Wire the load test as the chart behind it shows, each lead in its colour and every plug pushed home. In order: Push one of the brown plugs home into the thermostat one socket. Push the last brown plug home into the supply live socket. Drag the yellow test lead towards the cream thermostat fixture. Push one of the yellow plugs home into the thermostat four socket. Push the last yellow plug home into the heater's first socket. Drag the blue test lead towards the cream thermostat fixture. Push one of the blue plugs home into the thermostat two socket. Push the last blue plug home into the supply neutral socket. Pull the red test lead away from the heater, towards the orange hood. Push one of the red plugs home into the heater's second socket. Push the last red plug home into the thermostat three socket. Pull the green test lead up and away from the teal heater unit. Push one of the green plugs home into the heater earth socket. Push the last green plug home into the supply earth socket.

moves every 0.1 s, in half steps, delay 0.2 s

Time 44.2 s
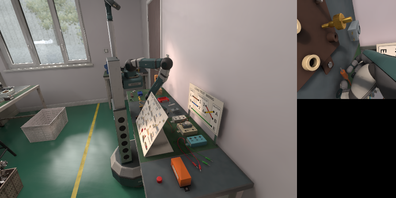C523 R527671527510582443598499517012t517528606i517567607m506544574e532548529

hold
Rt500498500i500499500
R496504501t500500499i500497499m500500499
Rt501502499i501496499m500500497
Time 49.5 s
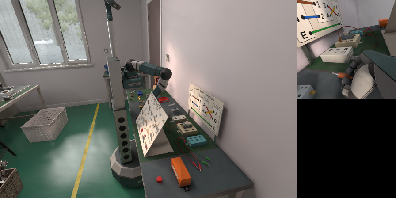C523 R540670532580557519523500403001t517536606i518558607m506545564e530568527

R500488502t501504498i501496499
R500468500t501508496i501493497
R503446495491496506500
R504434489481490517500t501505498i501496498m500500499
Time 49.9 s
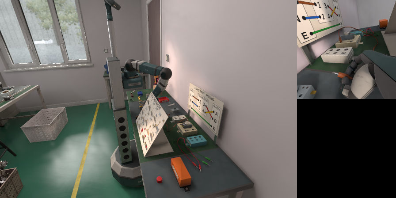C523 R540669532579558519524500403001t518536606i519558607m506545564e531567527

R506436482471482525500t501503499i501497499
R510446479463476533500
R513450478459472536500
R513452478459468536500
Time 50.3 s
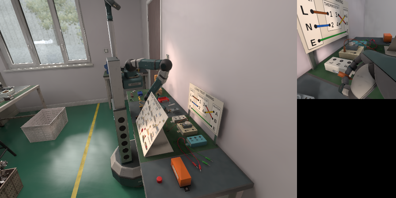C523 R540656529568571516534488407000t518536606i519558607m506545563e530550525

R516456480459466534500
R518460479460466532500
R522464479460464530500
R524468480457464528500
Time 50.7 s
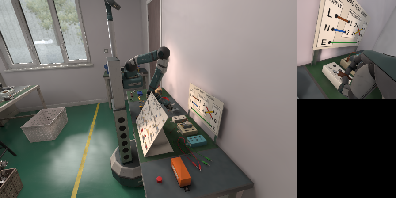C523 R542647524544590504559474424000t518536606i519558608m506545563e526528526

R526474482457462526500
R526480482456462525500
R526486482456462521500
R527490483453464517500
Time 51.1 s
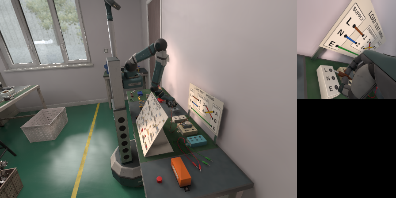C523 R547641519526595484582469452000t518536606i519558608m506545563e521514529

R527496485452464515500t500505498i500495498
R527498485450464514500t500506497i501494497
R526502488450466514500i501493496
R524504490450466514500t500507496i501493496
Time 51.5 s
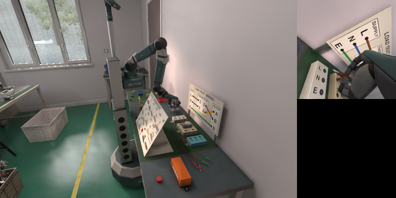C523 R552639514522588458595470487000t518536606i519558608m506545563e521512532

R526508490451470511500t500506497i501494497
R531514491455472510500t500505497i501495497
R536524494467478510500t500503499i501497499
R538530495481486505500
